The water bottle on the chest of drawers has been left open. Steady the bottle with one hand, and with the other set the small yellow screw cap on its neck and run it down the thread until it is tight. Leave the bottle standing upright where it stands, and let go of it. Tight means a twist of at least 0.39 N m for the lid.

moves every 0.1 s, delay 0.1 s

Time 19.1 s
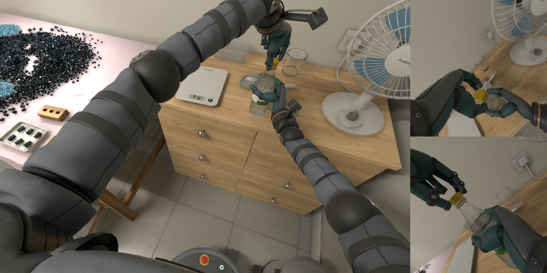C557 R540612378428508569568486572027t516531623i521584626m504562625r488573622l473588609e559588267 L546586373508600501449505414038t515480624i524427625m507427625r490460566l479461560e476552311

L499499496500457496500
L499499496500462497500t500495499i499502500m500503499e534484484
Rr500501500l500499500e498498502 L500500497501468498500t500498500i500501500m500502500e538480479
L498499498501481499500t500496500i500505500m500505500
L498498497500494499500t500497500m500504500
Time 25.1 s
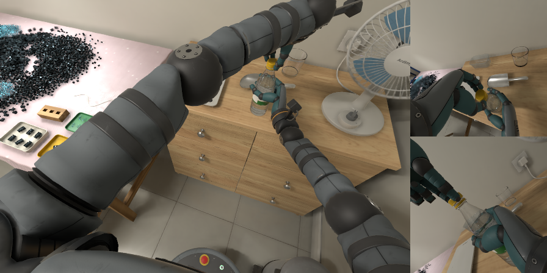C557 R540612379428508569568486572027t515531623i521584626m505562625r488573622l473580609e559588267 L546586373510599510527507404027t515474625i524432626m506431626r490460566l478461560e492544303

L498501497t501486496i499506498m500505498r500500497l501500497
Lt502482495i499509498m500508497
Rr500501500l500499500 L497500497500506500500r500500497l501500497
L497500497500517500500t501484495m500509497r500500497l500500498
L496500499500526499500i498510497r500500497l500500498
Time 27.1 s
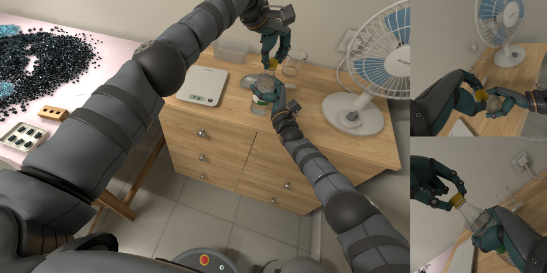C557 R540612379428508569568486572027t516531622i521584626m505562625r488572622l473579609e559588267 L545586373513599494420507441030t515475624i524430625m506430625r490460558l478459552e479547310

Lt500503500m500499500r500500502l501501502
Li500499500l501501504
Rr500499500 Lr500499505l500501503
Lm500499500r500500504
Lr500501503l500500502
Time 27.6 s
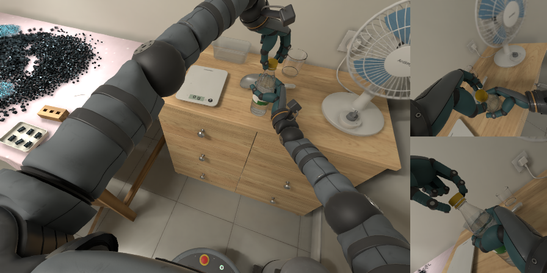C557 R540612378428508569568486572027t516531622i521584626m505562625r488572622l473579609e559588267 L545587373513599494420507441037t515479624i524427625m506427625r490460561l478460555e479547310

Lr500500502
Rr500501500l501499500 Lr500500502
Rt501515496i500495500 L498499496500496501500l500500502
Rt501519495i500492499m500489497r500496499 L498499495501488501500r500500502
Ri500492499m500487497l500499500 L498499494501483501500
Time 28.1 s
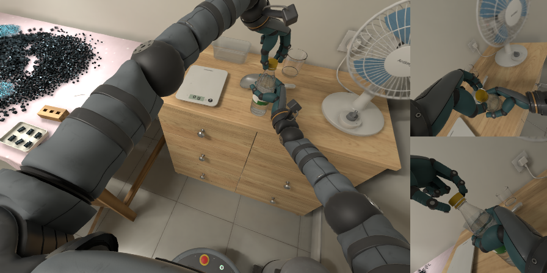C557 R540612378428508569568486572026t516531622i521583626m505562625r488572622l473579609e559588267 L545586373512599495423506437037t515479624i524427625m507426625r490460565l478461558e478547310

L498500495501481501500l501500501e491498504
L500499496501477502500e500494500
Rt502520494m500486494r500498500l500498500 L501499496500469502500e512498497
L502499495500462503500t500499500i500501500e525499491
L501498496500465503500t500498500
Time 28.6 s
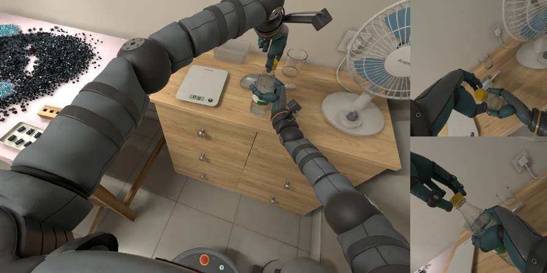C557 R540612378428508569568486572024t516531623i521579625m504561626r488568621l473578609e559588267 L545587372509600502461505408037t515479624i524427625m506426625r490460566l479461559e473548312

L500498497500474502500t500493499i500503500m500503500r500500498l500500499
L499500498500479502500t501488498i499506499m500506499r500500497l500500497
L499500498500481502500t500501500i500501500m500502500r499500500l500500501
L499500496500484501500t500500501i500499500m500498500r500500501
Lt500495499i500504499m500504499l500500501
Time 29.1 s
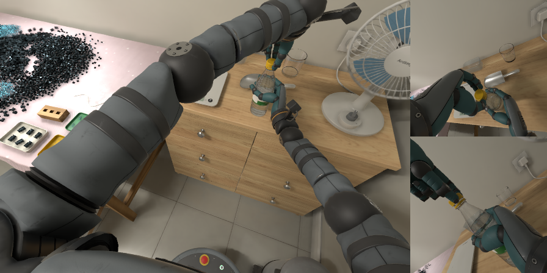C557 R539612378428508569568486572024t516531623i521579625m504561625r488568621l473577609e559588267 L546586373503600505506505400029t515473624i524430625m507428625r490460565l479461559e489545305

L496500496500498500500t501481495i499510498m499510497r500499498l500500498
Lt503472489i498515496m499515495r500500497l501500497
Lt502476491r500500497
Lt501483494i499511497m500511497r500500497l501499497
L498499497500503500500t501484495r500500497
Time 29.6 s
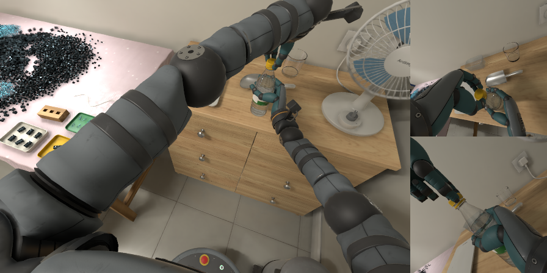C557 R539612378428508569568486572024t516531623i521579625m504561625r488568621l473577609e559588267 L546587372503600505511505401023t516469623i524432625m506430625r490460563l479461557e493544302

L497499497500512500500r500500497l500500498
L496500496500519500500m500510497r500500497l500500498
L496500497500526500500t501481493i498511497l500500498
L498500497499534500500t501478492i498513497m500512496r500499498l500499498
L498500498499538500500t501475490i498514496m500513495r500499498l500499498
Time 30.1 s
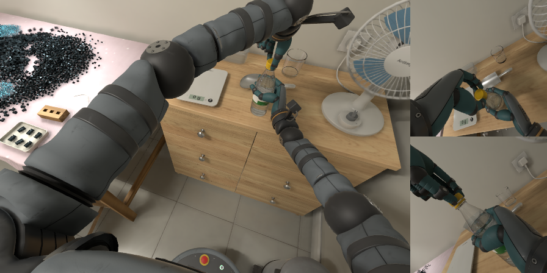C557 R540612378428508569568485572024t516531623i521579625m504561625r488568621l473577609e559588267 L546587372504600504477504403023t516470623i524432625m506431625r490460558l479460553e482547309

Rt501520494l500498500 L498500498500539499500t502474490i498515496m500514495
L498500498500537499500r499499499l500499499
L498500498500533500500t502475490i497514496
L499500497500522500500t501488496i499506498m500506498
L499499496500509500500t500499500i500499500m500499500r501501500l500501500
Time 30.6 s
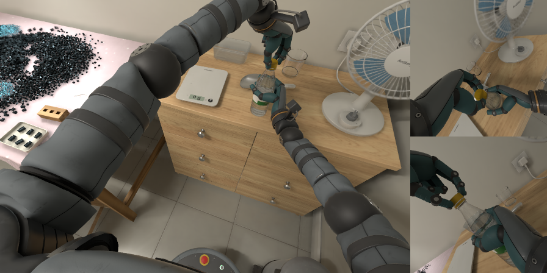C557 R540612379428508569568486572024t516531623i521579625m504561625r488568621l473577609e559588267 L545587373505600500422504438023t516470624i524433625m507431625r490458557l478458551e477549311

Lt500501500
Lt500501500i500498500m500498500
Lt500501500i500498500m500498500
Lt500502500i500497500m500497500
Lt500504500m500497500
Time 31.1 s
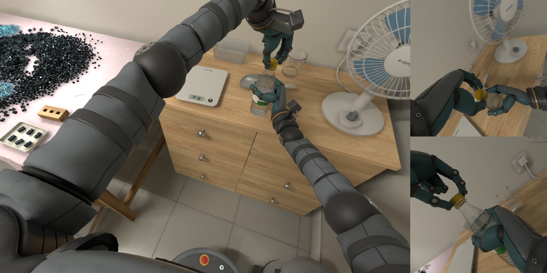C557 R540612378428508569568486572024t516531623i521579625m504561625r488568621l473577609e559588267 L546587373505600499419504441029t516473624i525430625m507428625r491459557l478459551e479548310

Lm500499500r500500501l500500501
Lt500504500m500501500r500501502l501501503
Lt500504500r499500505
Li499499500r499500504l501501506
Lr500500503
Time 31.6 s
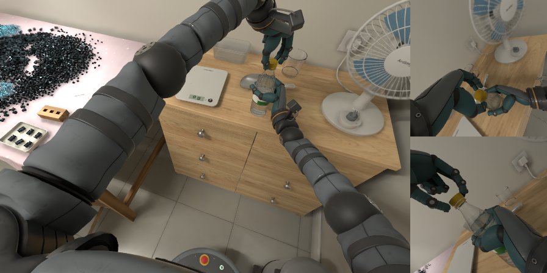C557 R540612378428508569568486572024t516531623i521579625m504561625r488568621l473577609e559588267 L546587373505600499419504441036t515478624i524428625m506427625r490460560l479460554e479548310

Lr500499504
Ll500500502
Lr500500502
L498500496500492499500r500500502
L498500496500479498500e486503506
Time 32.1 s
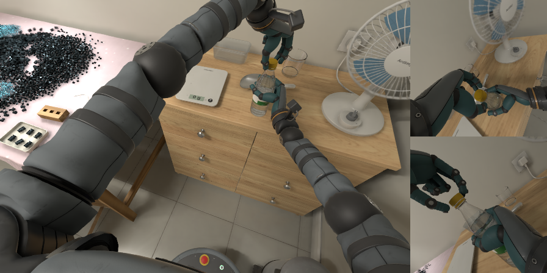C557 R540612378428508569568486572024t516531623i521579625m504561625r488568621l473577609e559588267 L546587373505600500421504439037t515479624i524427625m506427625r490459565l479461559e479548310

Re499499502 L498500497499469498500e491501503
L498499498499462497500
L499499498499459497500
L501499497500457496500
L500500497500458496500
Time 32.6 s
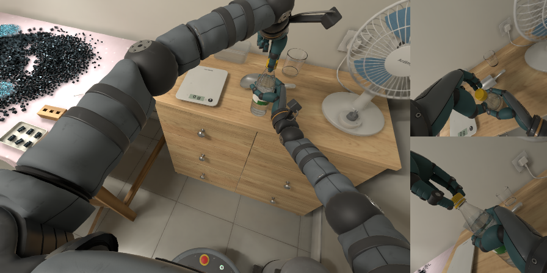C557 R540612378428508569568486572024t516531623i521579625m504561625r488567621l473577609e560588267 L545586373509600503475506403037t515479624i524427625m506427625r490459566l479461559e476548311

L499499497501465497500
L499499497501472498500
L498500497500482499500
hold
L497499497
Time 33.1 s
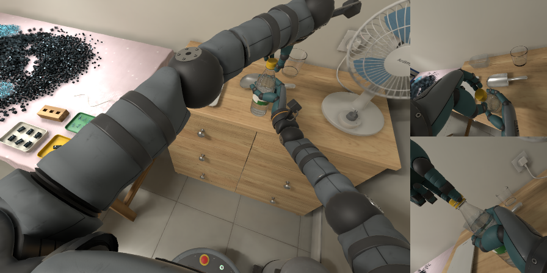C557 R539612379428508569568486572024t516531623i521579625m504561625r488567621l473577609e559588267 L546586373510599509527507404037t515479624i524427625m506427625r490459566l479461559e492546303

Rt500520494m501486495r500498499l499499500
Li500501500m500501500
L497499498t500497500
Rm500486494l500498500 Lt500500501
Lt500496500i500504500m500505500
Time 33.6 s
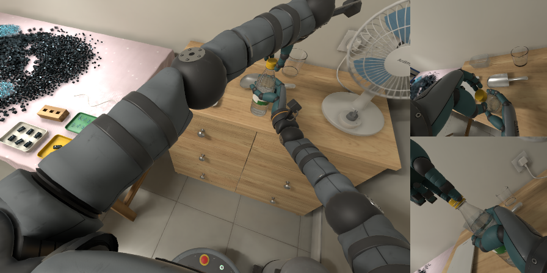C557 R540612379428508569568486572024t516531623i521579625m505561625r488567621l472576609e559588267 L546586373510599509527507404035t516478624i524428625m506428625r490459566l479461559e494545302

Lt499496500
L496500497t499495500i500504500m500505500
Lt500496500i500504500m500499500
Lt500501500i500504500m500499500
Lt500497499i500501500m500502499
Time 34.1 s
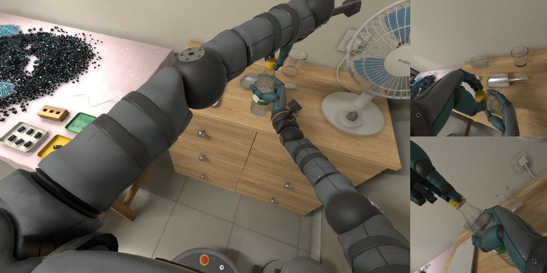C557 R540612378428508569568486572024t515531623i521579625m504560625r488567620l472576609e559588267 L546586373510599509526507404028t515474624i524432625m507431625r490459566l479461559e494545302

Lt501486496i499506498m499508497r500500498l500500499
Lt502480495i499508498m499510497r500500497l500500497
L497499497501508500500t502481494i499509497m500510497l501500497
L497499497501518500500t501480494i499509497m500510497r500500497e468503519
L496499498500526499500t501479493i498511497m500511496r500500497l501499498
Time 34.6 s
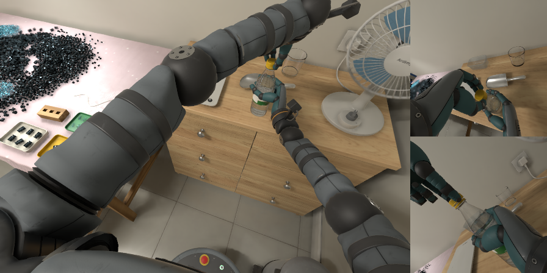C557 R539612379428508569568486572024t515531623i521579625m504560625r488567620l472576609e559588267 L546586373510599509518507402024t516472624i524433625m506432625r490459563l479461557e490546304

L496499498499532499500t500476492i498512497m500513496l500500498
L498499499500534500500t500474490i498514496m500514495r500500497l500500498
L499499499500532500500t498473490i498515495l500500498
L499499498500524499500r499500497l500499498
L499499497501512499500t493473489m500511495l500499498
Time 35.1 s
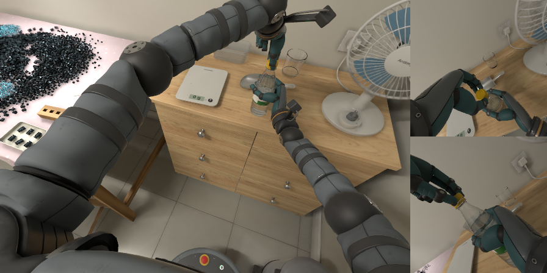C557 R540612379429508569568486572024t516531623i521579625m504560625r488567620l472576609e559588267 L545587373514599501462506408022t522471624i523433625m506435624r491460559l479460553e473549312

hold
Lt491473489m500510496r500499499l500499499
L500498497500501500500
Lt489473489i499516495r500499499l500499499
Rt500520494l501498500
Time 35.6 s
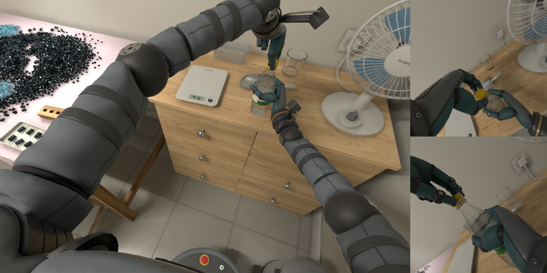C557 R540612379429508570568486572024t516531623i521579625m504560625r488567620l472576609e559588267 L545587373514599501457507410022t522471624i523432625m505435624r490459557l478459551e472550312

L499499498500505500500
L499499498500512500500t489473489r500498499
L499499498500514500500
Lt488473489
L498499497500503500500
